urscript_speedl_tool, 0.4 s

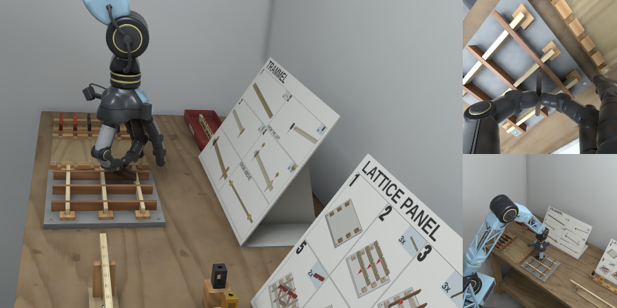R -172 522 1159, 0 100 0, 53 0 85, 0, tips 0 -15 158, 30 96 176, 0 9 161, -30 95 177. Camera 569, 4 38 93, 99 -11 0

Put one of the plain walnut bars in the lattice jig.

speedl(in_tool([-0.001, 0.001, 0.003, 0.03, -0.10, -0.02]), a=5)
rq_move(254)
set_thumb([0.000, 0.000, 0.000])
set_index([0.000, 0.000, 0.000])
set_middle([0.000, 0.000, 0.000])
set_ring([0.000, 0.000, 0.000])
